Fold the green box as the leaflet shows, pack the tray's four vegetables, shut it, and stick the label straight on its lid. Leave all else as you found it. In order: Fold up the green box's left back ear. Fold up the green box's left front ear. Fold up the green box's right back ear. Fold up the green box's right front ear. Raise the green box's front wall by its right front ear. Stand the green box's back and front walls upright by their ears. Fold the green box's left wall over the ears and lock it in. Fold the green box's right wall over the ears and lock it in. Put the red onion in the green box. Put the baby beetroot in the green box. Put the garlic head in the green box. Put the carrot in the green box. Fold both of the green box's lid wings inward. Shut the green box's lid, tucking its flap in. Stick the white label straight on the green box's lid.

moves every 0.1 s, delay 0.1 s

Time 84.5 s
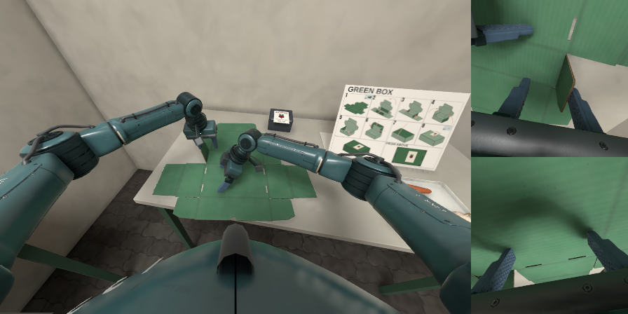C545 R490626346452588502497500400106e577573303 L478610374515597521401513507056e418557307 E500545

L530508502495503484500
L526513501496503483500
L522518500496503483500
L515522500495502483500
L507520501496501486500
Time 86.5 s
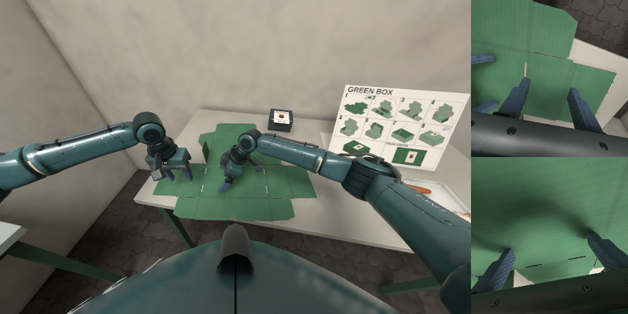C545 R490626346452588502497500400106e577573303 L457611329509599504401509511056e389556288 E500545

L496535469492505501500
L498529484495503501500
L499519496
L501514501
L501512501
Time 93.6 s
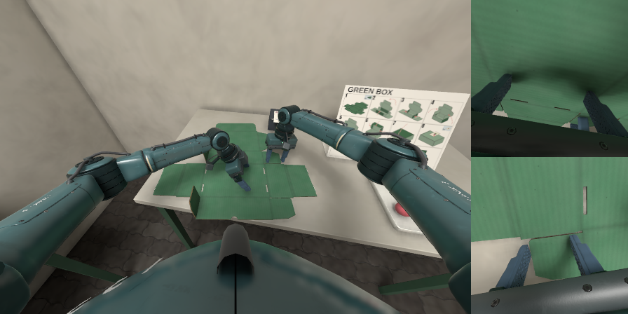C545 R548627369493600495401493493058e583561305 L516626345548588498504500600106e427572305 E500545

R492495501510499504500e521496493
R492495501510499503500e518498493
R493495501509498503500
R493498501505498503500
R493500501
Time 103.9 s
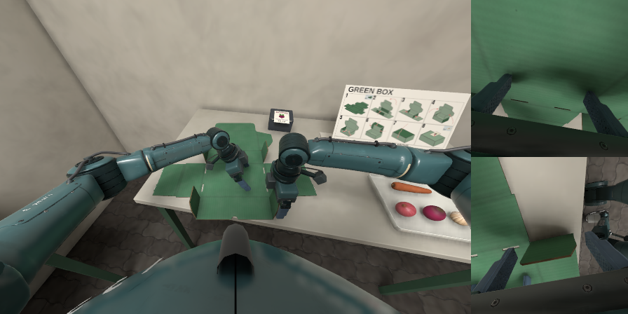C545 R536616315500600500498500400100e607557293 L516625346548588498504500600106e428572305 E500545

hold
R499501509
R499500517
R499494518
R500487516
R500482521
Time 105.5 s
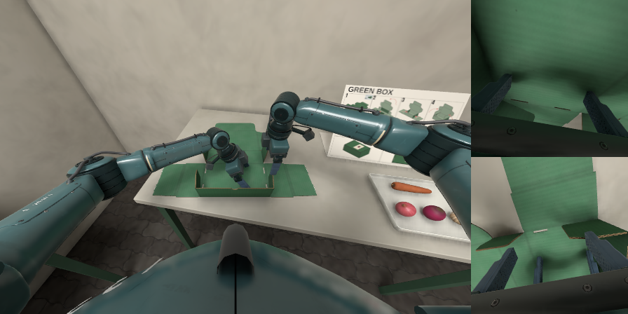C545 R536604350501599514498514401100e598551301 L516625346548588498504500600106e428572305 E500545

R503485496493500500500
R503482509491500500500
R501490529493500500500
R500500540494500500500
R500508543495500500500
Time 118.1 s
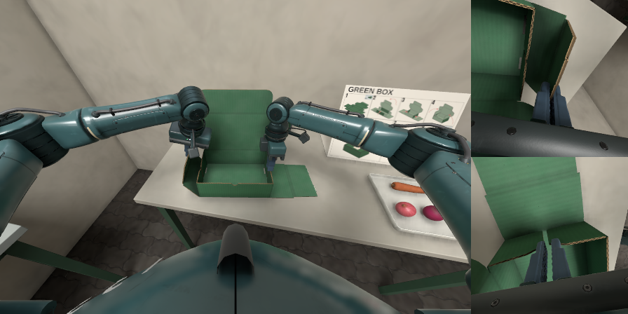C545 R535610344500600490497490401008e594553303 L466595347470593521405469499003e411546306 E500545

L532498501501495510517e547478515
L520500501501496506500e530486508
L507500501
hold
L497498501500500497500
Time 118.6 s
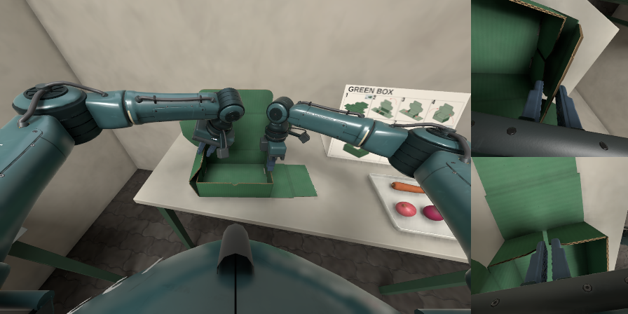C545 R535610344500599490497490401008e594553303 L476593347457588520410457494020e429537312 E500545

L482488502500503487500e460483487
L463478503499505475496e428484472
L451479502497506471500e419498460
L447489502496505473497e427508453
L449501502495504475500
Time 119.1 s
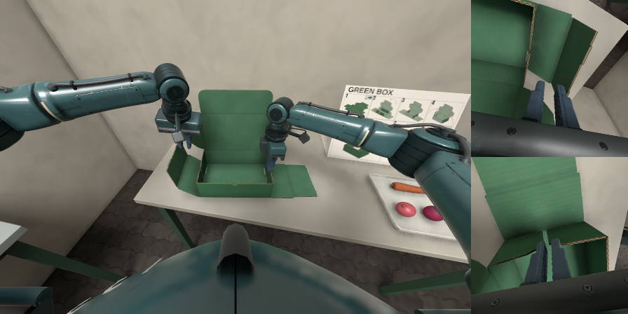C545 R536610344500600490497490401008e594554303 L460586347492598519400492502015e404534301 E500545

L452511502493504475504
L460522502492504473500
L472531501493503471516
L486539501492502471500
L497540501492502473500
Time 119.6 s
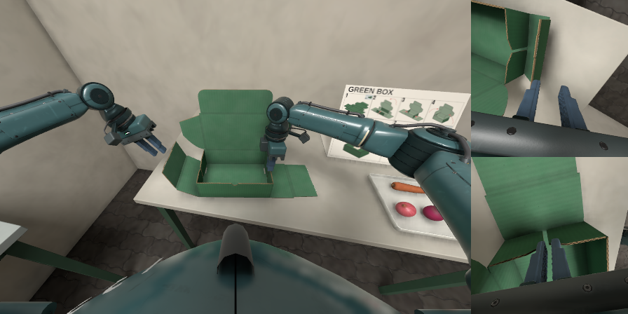C545 R535610344499600490497490401008e594554303 L439596348544590505410544505033e381545280 E500545

L502526501495501483500
L502509501
hold
L501501500500500500500
hold
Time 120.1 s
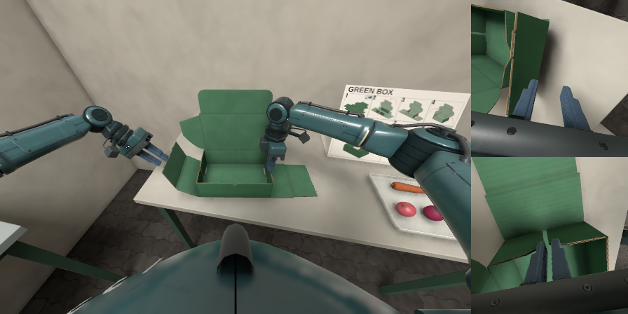C545 R535610344499600490497490401008e593554303 L439605348561579499421561503034e381552279 E500545

L502500500499500500517
L510501500499500497500
L519502501500500494532
L526501501500500494500e504503505
L532499501500500495528e506501509
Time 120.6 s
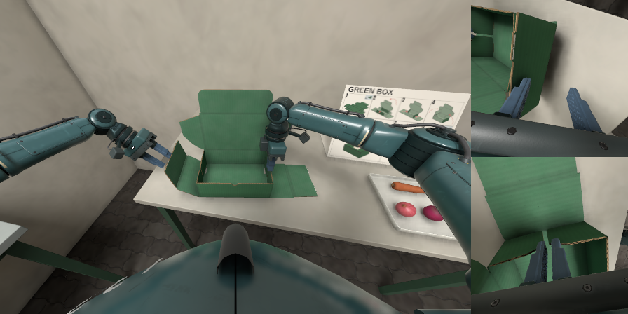C545 R535610344500599490497490401008e594554303 L445605348566575499425566503059e382554279 E500545

L539501500500500498500
L542504500500500502500
L540505500500500507500
L538506500500500512494
L531509501500500516500
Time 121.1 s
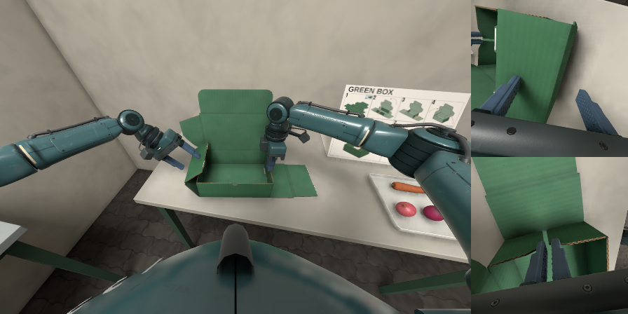C545 R535610344500600490497490401008e594553303 L464606347565576499424565503082e387554286 E500545

L525511501500500518489
L519512501500500519500e525487524
L513511501500500518500e524488521
L506507501500500511500e514492512
hold
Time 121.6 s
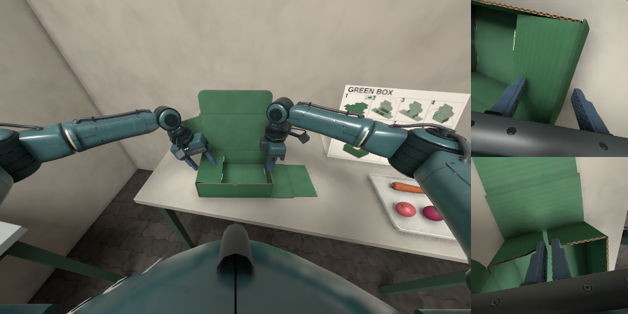C545 R535610344499600490497490401008e593554303 L477611347535594500407535503067e400549299 E500545

L500502501
hold
L500502501500500502495
L501505501502500507500
L502508502504500513494
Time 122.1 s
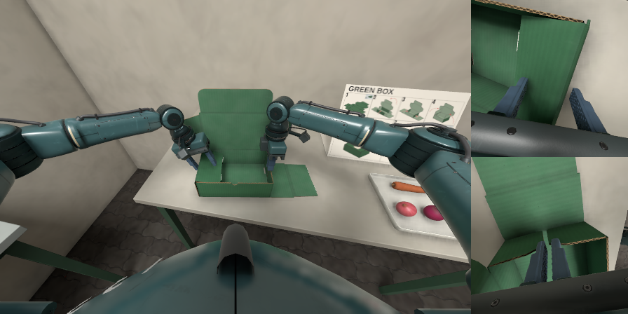C545 R535610344500600490497490401008e594553303 L477611347532595500405532503062e401548300 E500545

L501510503506499515500
L499512504509499515493
L498514505511499513500
L497516506512499511490
L495519507513498508486
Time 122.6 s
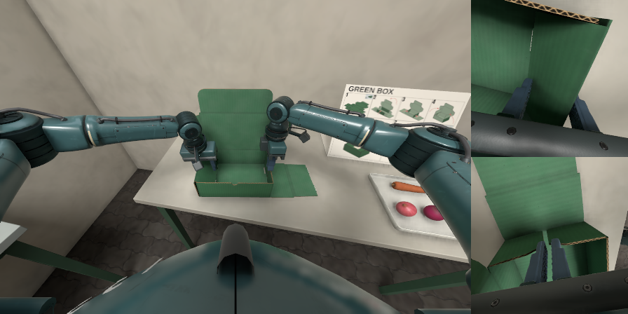C545 R535610344499600490497490401008e593553303 L476616348509599514400509504050e408545304 E500545

L495521506513499504479
L494516504507500498500
L494511502502501494490
L496508501500501495490e492501495
L496505501499500499490e497499498
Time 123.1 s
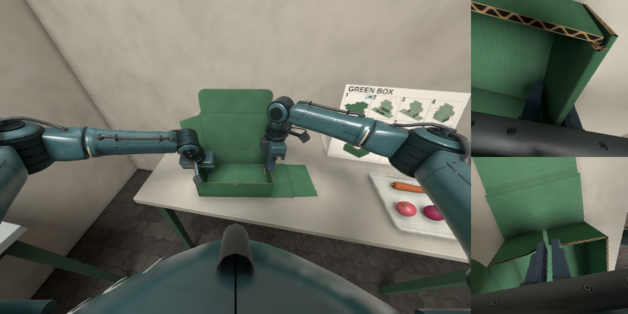C545 R535610344499600490497490401008e594553303 L473623351506595531400505504017e406547303 E500545

L497504501499500501492
L497503501499500501493
L497504501500499502494
L497504501500499503495
L498504501499500502495
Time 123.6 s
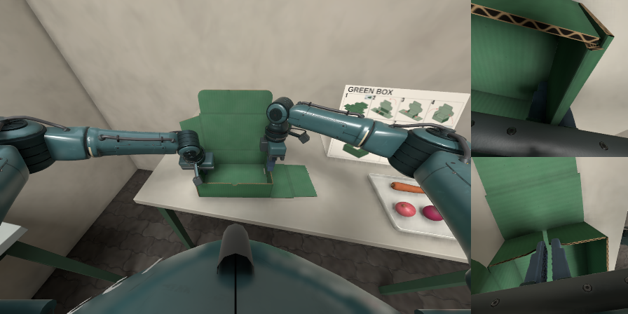C545 R535610344499600490497490401008e593554303 L472624350503595532400502504009e406547303 E500545

hold
hold
L498511501499500500506
L498518501
L498524501
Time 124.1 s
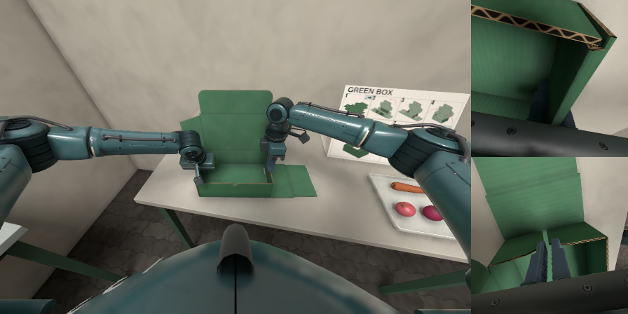C545 R535611344499600491497491400008e593554303 L472624351501595532400500504009e407547304 E500545

L498528500499500500506
L498528500
hold
hold
L498525501500500500490
hold
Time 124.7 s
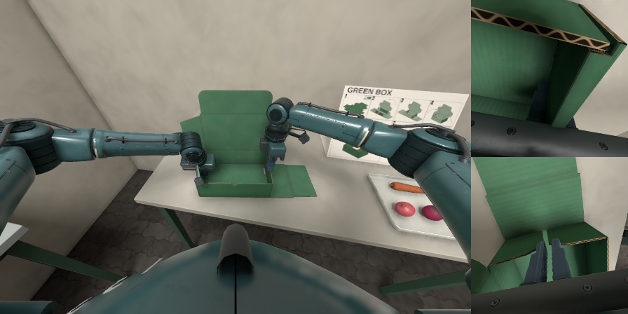C545 R535611345499600491497491400009e593554304 L472625351500595531400499503009e408549305 E500545

hold
L498523501
L498515501
L498507501
L499505501e500500500
Le500499500
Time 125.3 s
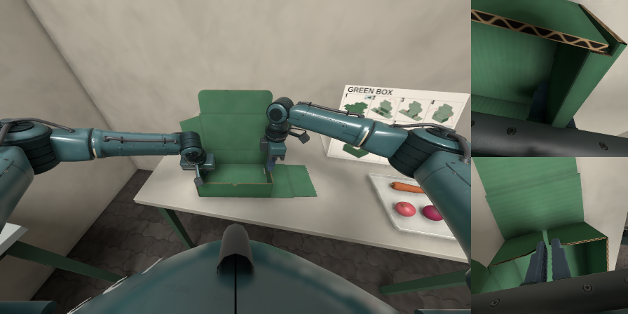C545 R535610344499600490497490401008e593554303 L472625351501595531400500503009e408548304 E500545

hold
hold
R501505500499500500514
R502499500498500500526
R502494500499501500500 L498506501
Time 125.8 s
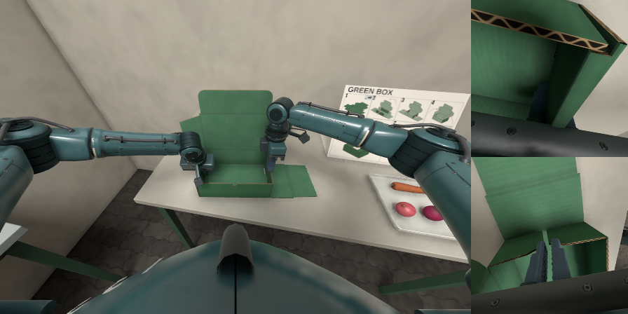C545 R535610344499599490497490401010e593554303 L472625350501595531400500503009e408548304 E500545

R502491501500504499525 L498508501
R504482502503511499500
R508474502506517499509
R523483502506524498500
R537498502505528499505
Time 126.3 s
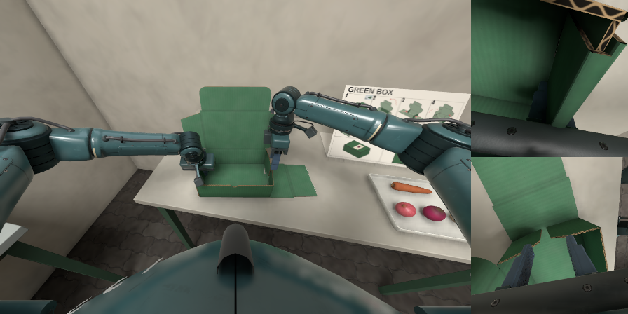C545 R538601344499600494482494402048e597550301 L472625350501595531400500503009e408548304 E500545

R543504503504529500500
R544505502503530500503
R540508502503530500500
R535511501502529500500e521499481
R528515500499529502500
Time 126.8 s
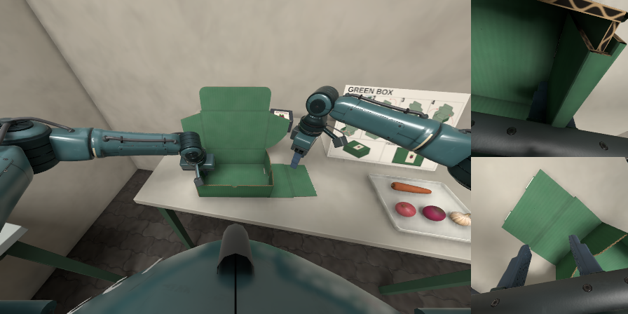C545 R560602344499600502432501427056e612550290 L472625350501595531400500503009e408548304 E500545

R523517499497530504500
R519520499496530504500
R517523499496528504500
R512533500494523502500
R506540501493518501500
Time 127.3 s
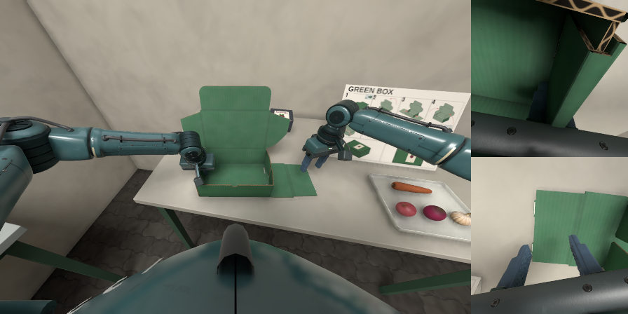C545 R573611343493600499404493475056e619553282 L472625350501595531400500503009e407548304 E500545

R501533501496510500500
R499520501
R499514501
R499513501
R499509500
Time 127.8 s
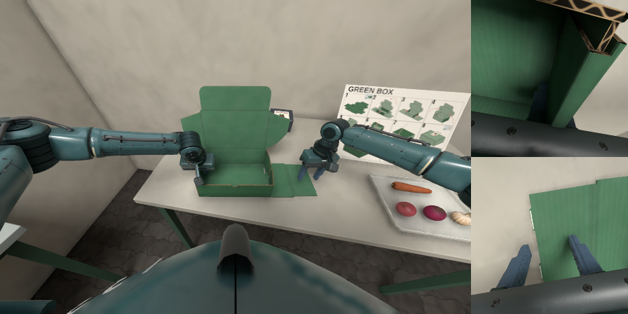C545 R574626343492600494401491492056e617559283 L472625350501595531400500503009e408548304 E500545

L499508501
hold
hold
R492504501
R486502502
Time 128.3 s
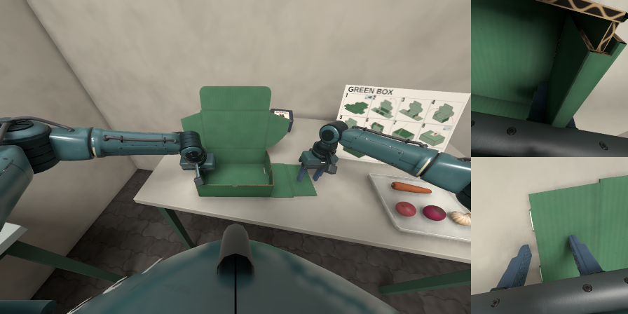C545 R575627343493600495401493492056e616559283 L472625351501595531400500503009e408548304 E500545

R486500502502499502500
R492496501506499502500e506495495
R495492501511499503500
R494490501514500503500
R492488501514503503500
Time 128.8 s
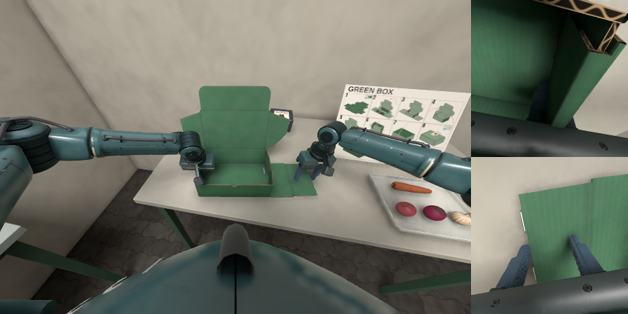C545 R571625343493600504401493491057e618558282 L471625351500595531400499503009e407548304 E500545

R491486502511506503500
R489484503506510502500
R486483504502512501500
R481480503
R475479501500498501500
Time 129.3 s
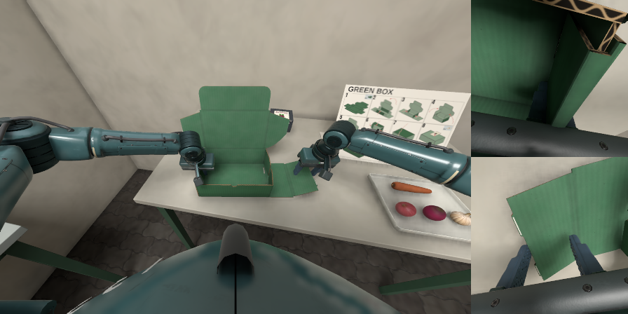C545 R569617344494598521400493505058e621556278 L471625351500595531400499503009e407548304 E500545

R470482500500495500500
R468487500500497499500
R468493501500499499500
R472498501500499499491
R488505501500500497500
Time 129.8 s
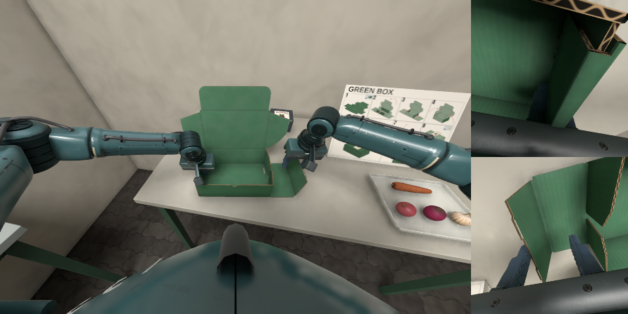C545 R554609345496598521400495503056e614555286 L472625351500595531400499503009e408548304 E500545

R505510501500501495489e497499503
R514512501500502493500e501497500
R514511500500501493500
R508507501
R503503501
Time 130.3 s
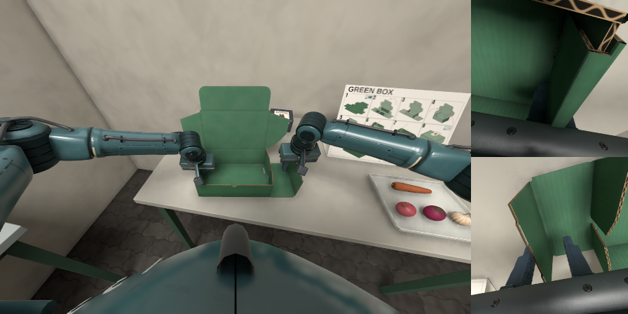C545 R556613344506598521400506504040e612555289 L472625351500595531400499503009e408548304 E500545

hold
R499501501499500500460
hold
hold
hold
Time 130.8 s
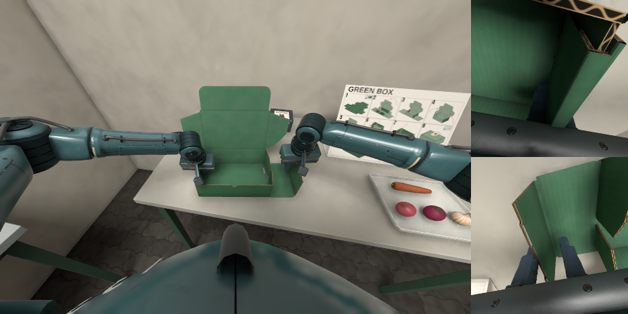C545 R556613345507598520400507504031e612555289 L472625351500595531400499503009e408548304 E500545

hold
hold
hold
hold
R493488501500501499500
